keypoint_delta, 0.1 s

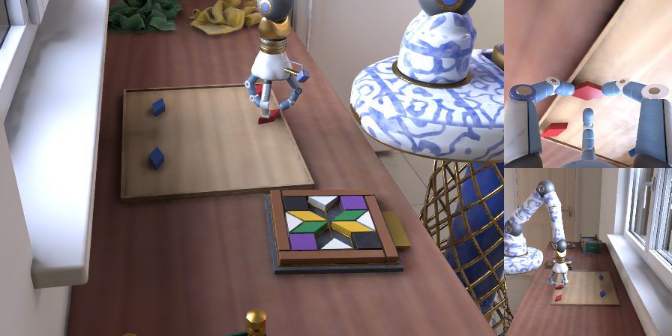R 58 635 1232, 0 100 -1, -96 0 -28, 45, tips 0 -30 133, 26 15 133, -26 15 133. Base. Camera 667, 1 54 84, 100 -3 0

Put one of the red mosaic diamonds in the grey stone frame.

R500502500504500502495499500t500500500i500501500m500500500 B500500500
